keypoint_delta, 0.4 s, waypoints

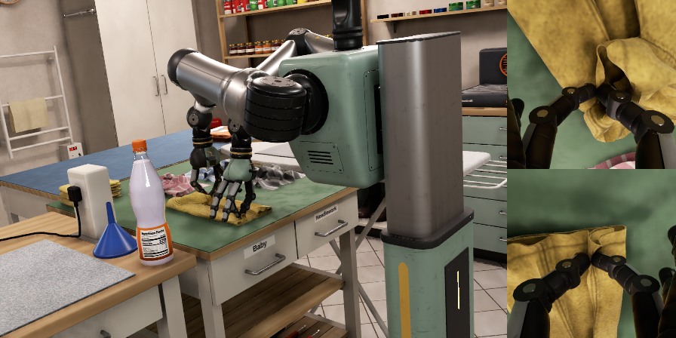R -85 460 1412, -13 98 -12, -67 -18 -72, 0, tips 0 -10 145, 23 78 145, 0 7 147, -23 78 145. L -183 453 1599, 0 100 0, -96 0 -29, 0, tips 0 14 146, 23 -89 140, 0 -2 147, -23 -78 145. Base. Camera 1347, -2 24 97, 99 10 0

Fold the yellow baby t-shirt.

R499499499506501506505502506t500508496i500503498m500487493r500503499 L504501501t500491496i500498498m500512493r500497499 B500500500
